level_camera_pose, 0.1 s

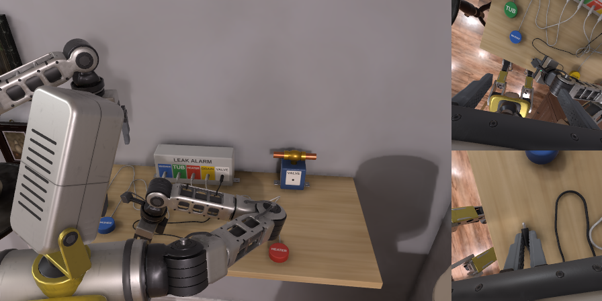R -251 803 731, -34 94 5, 16 0 99, 10. L -308 466 751, 0 100 0, 100 0 10, 110. Base. Camera 1698, -1 56 83, 100 2 0
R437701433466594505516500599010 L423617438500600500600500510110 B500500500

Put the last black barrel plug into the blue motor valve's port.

R438699433466594505516500599000
